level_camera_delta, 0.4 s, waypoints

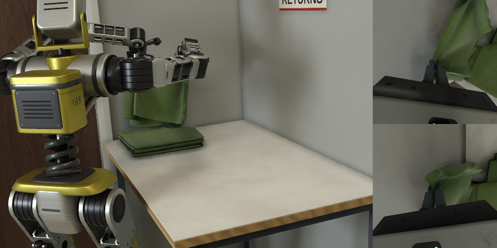R -53 319 2055, -26 66 71, 22 75 -62, 5. L -212 265 1997, -9 65 75, 22 75 -62, 7. Base. Camera 1389, -2 25 97, 100 7 0

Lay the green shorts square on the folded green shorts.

R465524444494493506495 L455577440495494504497
